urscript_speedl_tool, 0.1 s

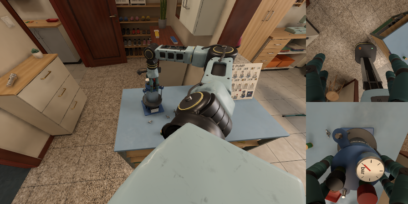R -4 461 535, 0 100 0, -27 0 96, 81, tips 19 -48 131, 19 49 131, -19 49 132, -19 -49 132. L -424 136 -17, 0 100 0, 55 0 84, 112, tips 19 66 131, 19 -66 131, -19 -66 131, -19 66 131. Base. Head -57 50. Camera 696, 0 77 64, 100 0 0

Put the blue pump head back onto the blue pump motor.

speedl(in_tool([0.000, 0.000, 0.000, 0.00, 0.00, 0.00]), a=5) # right
rq_move(56) # right
set_thumb([0.002, -0.025, -0.001]) # right
set_index([0.000, 0.031, -0.001]) # right
set_middle([0.000, 0.030, -0.002]) # right
set_ring([0.000, -0.026, -0.001]) # right
speedl(in_tool([-0.003, -0.002, -0.001, 0.00, 0.00, 0.00]), a=5) # left
rq_move(0) # left
set_thumb([0.000, 0.000, 0.000]) # left
set_index([0.000, 0.000, 0.000]) # left
set_middle([0.000, 0.000, 0.000]) # left
set_ring([0.000, 0.000, 0.000]) # left
set_base([0.000, 0.000, 0.00])
set_head([0.00, 0.00])
